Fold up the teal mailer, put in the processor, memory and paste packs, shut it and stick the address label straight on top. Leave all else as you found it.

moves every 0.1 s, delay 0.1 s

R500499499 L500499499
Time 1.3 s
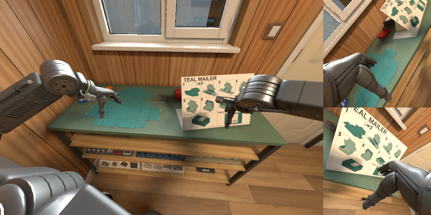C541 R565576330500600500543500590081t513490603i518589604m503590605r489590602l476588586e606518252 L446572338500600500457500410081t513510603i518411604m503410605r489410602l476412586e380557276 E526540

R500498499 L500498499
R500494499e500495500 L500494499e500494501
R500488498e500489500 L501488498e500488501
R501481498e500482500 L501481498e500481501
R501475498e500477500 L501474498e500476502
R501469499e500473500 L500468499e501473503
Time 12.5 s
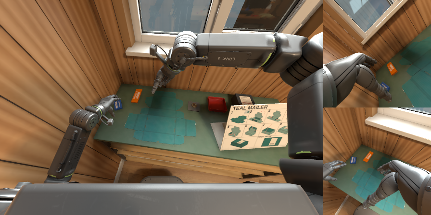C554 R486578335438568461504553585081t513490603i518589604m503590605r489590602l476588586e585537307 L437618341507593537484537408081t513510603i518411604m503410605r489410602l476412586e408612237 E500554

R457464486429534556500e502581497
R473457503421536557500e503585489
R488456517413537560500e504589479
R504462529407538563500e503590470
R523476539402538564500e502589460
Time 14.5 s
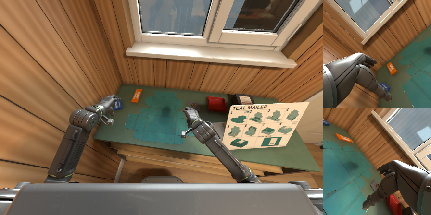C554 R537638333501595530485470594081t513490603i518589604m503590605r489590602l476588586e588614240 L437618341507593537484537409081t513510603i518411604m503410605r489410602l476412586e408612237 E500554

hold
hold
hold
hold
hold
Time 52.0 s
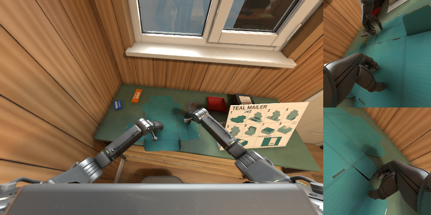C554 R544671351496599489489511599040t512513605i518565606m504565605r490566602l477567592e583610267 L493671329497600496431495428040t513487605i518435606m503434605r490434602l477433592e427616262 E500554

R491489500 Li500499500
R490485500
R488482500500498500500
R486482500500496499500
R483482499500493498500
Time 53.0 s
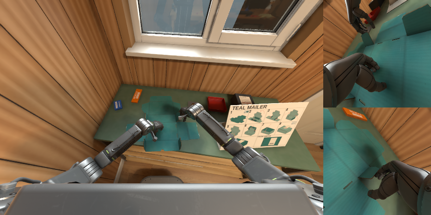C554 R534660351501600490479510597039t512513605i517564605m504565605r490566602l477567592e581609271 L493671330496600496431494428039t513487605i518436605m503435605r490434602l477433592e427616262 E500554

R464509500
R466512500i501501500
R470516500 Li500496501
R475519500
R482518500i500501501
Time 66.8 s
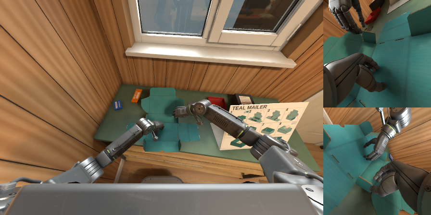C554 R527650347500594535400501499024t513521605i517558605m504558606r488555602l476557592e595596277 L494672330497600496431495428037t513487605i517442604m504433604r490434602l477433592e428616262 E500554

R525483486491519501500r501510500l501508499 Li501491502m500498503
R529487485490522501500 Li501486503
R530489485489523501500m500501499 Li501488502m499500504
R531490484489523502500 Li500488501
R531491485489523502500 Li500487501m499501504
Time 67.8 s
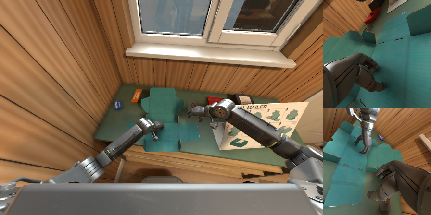C554 R551639334509599505417505555047t513509605i518569605m503569605r489569602l477571592e613585262 L494671330496600496431495428041t513487605i517433605m503433605r490434602l477433592e428616262 E500554

R526503488492524502500 Li501496500
R523508489493524502500 Li500498500m500503502
R519515490495525502500 Li500499500
R516520491496525502500 Li500501500
R514525491498525501500
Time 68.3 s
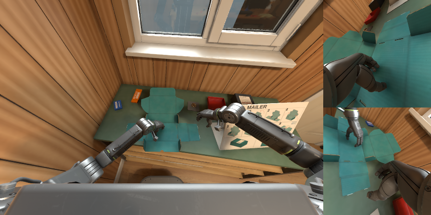C554 R560640329506600493436509577047t513509605i518569605m503569605r489569602l477571592e616582257 L494671330496600497431495428042t513487605i518430605m503433605r490434602l477433592e428616262 E500554

R513527492498525501500 Li499502500m499503502
R512529492499526501500 Li499503500
R511530493499526501500 Li499504500
R510530493499525501500 Li499505500m500504502
R510528493499523501500 Li499505500
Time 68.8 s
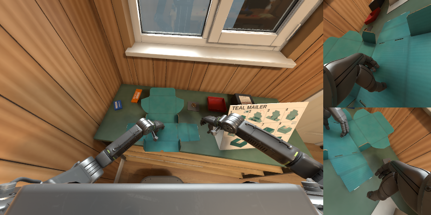C554 R565652325499599489470510595047t513509605i518569605m503569605r489569602l477571592e615588249 L494671330497600497431495428042t513487605i518431605m503434605r490434602l477433592e428616262 E500554

R507520495500516501500 Li500506500
hold
Li500506500
hold
Li500506500
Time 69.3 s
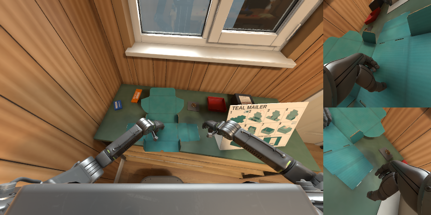C554 R568658324496599489487510599047t513509605i518569605m503569605r489569602l477571592e613591246 L494671330497600497431495428041t513487605i518433605m503434606r490434602l477433592e428616262 E500554

Li500507500
hold
hold
R498499499 Li500508499m500503501
R497499499
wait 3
Li499500500
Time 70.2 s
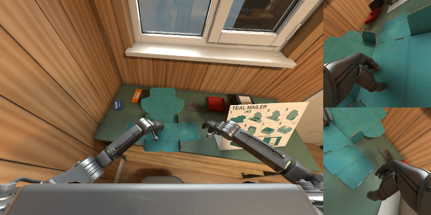C554 R568658324496599489487510599047t513509605i518569605m503569605r489569602l477571592e613591246 L494671330496600496431495428038t513487605i517439605m503434605r490434602l477433592e428616262 E500554

Lm499504501
Li500499501
R498507500500502500500 Li500498501m499505502
R497520500500504500500 Li500497501
R496530500 Li500496500
R495532500 Li500495500
R495528500 Li501495500
R495522500500501499500 Li501495500m500506501
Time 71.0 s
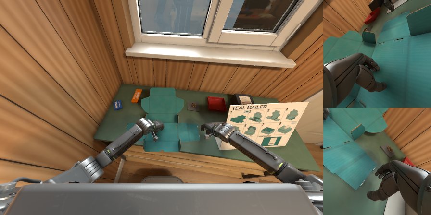C554 R567666324496599489490510599047t513509605i518569605m503569605r489569602l477571592e610595246 L494671330496600496431495428039t513487605i517438605m503434605r490434602l477433592e428616262 E500554

R494516500
R491509500
R490504500 Li500496501
R489502500 Lm500507502
R490501500m500501501 Li500496501
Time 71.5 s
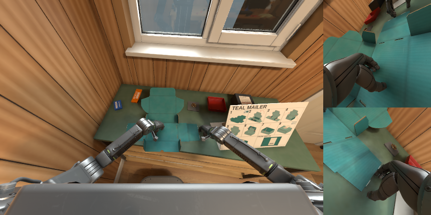C554 R565672324496599489491510599047t513509605i517569605m503568605r489569602l477571592e606599246 L494671330496600497431495428040t513487605i518436605m503433605r490434602l477433592e428616263 E500554

R492500500
R494497500 Li500495500
R494494499 Lm500507501
R495490499m501501501
R494487500 Lm500505501
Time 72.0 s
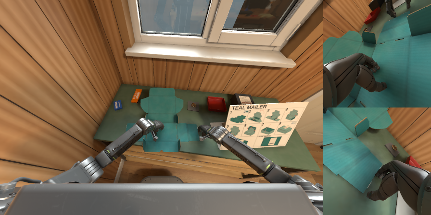C554 R563671324497599489492510599047t513509605i516568605m503569605r489569602l477571592e605600246 L494671330496600496431495428038t513487605i518436605m503436605r490434602l477433592e428616262 E500554

R493485500 Li500494501
R490483500i503501500m500500499 Lm500504501
R488482500i503502500 Li500493501
R485482500
R481482500i504502500 Lm500503501
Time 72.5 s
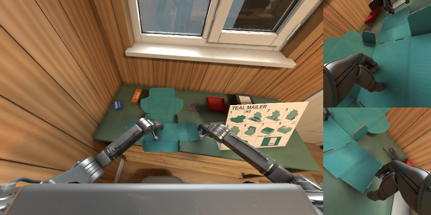C554 R561666324497599489492510599047t513509605i515568605m504569605r489569602l477571592e606599246 L493671330496600496431495428038t513487605i517436605m503436605r490434602l477433592e427616263 E500554

R476483500
R483486500i505503501 Li501492501m501502501
R499491500i506504501
R515500499
R526511500i506503501 Li501492501m501502501
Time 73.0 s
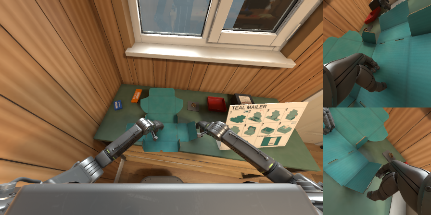C554 R558659324497599490492510599047t513509605i518569605m504569605r489569602l477571592e607598247 L493671330496600496431495428039t513487605i518436605m503436605r490434602l477433592e428616263 E500554

R526515500i501500500
R518512500i498498500 Li500492501m500502501
Ri497498500 Lm500501501
hold
Li500491501
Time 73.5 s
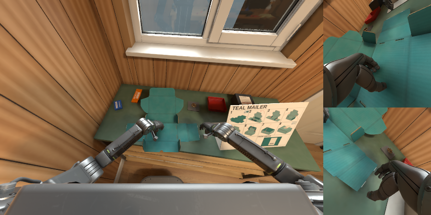C554 R566663324496599489491511599047t512509605i519569606m504569605r489569602l477571592e610596246 L494671330496600496431495428039t513487605i518436605m503436605r490434602l477433592e428616263 E500554

Li500491500
hold
Lm500501501
hold
Lm500500501
R500500501 Li500491501
hold
Li500491501
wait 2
R501505500 Lm501500502
R501511499
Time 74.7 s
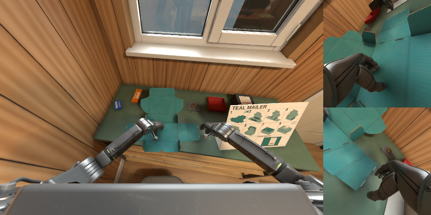C554 R566663324496599489491510599047t513509605i518569606m504569605r489569602l477571592e610596246 L494671330496600496431495428039t513487605i517435605m503435605r490434602l477433592e428616263 E500554

R501518499
R499523499
R497523500
R496520500 Lm501499501
R494513500
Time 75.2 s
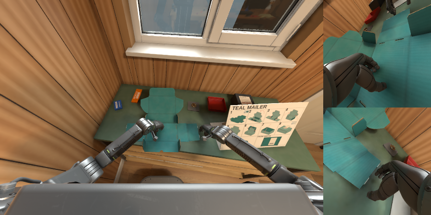C554 R566671324496599489491511599047t513509605i518569606m504569605r489569602l477571592e607599245 L494671330496600496431495428039t513487605i518435605m503435605r490434602l477433592e428616263 E500554

R491507500
R490504500i500501500 Li500491501
R490503500m500500501
R492502500
R494499500i501502500
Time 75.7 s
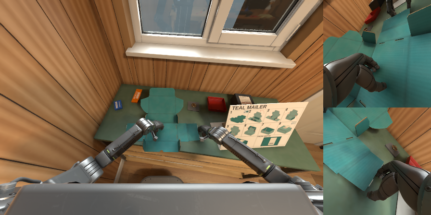C554 R563672324497599490491510599046t513509605i517568605m503569605r489569602l477571592e605601246 L494671330496600496431495427040t513487605i518435605m504435605r490434602l477433592e428616263 E500554

R495496500m500501501
R495493500
R494489501e505495503
R493487501
R492485501i503502500
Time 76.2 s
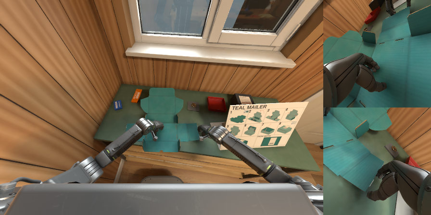C554 R562669324496599489492510599047t513509605i516569605m503569606r489569602l477571592e605601246 L493671330496600496431495427039t513487605i517435605m504435605r490434602l477433592e428616263 E500554

R490483501 Lm500498501
R488482501i503502500
R485482501i504502500
R481483501 Li501491501
R480484501
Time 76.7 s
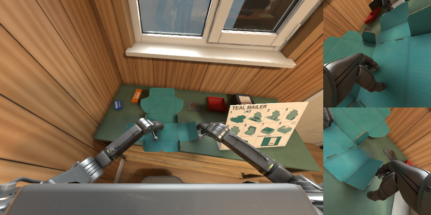C554 R559663324496599489491510599047t513509605i518569605m503569606r489569602l477571592e606599247 L494671330496600496431495428039t513487605i517435605m504435605r490434602l477433592e428616263 E500554

R493488501
R511493501
R525504501i501501500
R529514500 Lm499498501
R523514500
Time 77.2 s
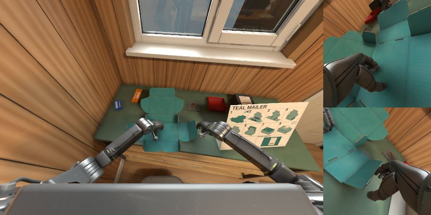C554 R562661324496599489491510599048t513509605i520570605m503569606r489569602l477571592e609597246 L494671330497600496431495428040t513487605i518435606m504435605r490434602l477433592e428616263 E500554

Ri499500500
R505504501i498499500
hold
R500501501
hold
R500502501 Li502492500
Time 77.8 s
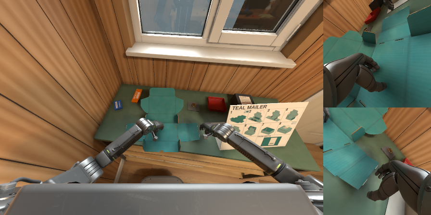C554 R565663324496599489491510599047t513509605i518569605m503569606r489569602l477571592e610596246 L494671330497600496431495428040t513487605i517435606m504435605r490434602l477433592e428616263 E500554

R501512501500498502500
R501522501500497504500
R498524501
R494519501500498502500
R491506501 Lm499498501
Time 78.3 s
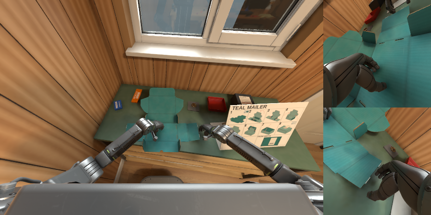C554 R565669324493599489488510599047t513509605i518569605m503569606r489569602l477571592e608598246 L494671330496600496431495428040t513487605i518435605m504435605r490434602l477433592e428616263 E500554

R489495501
R487486501
R484481501 Li502492501
R481481501 Lm499498502
R479483501
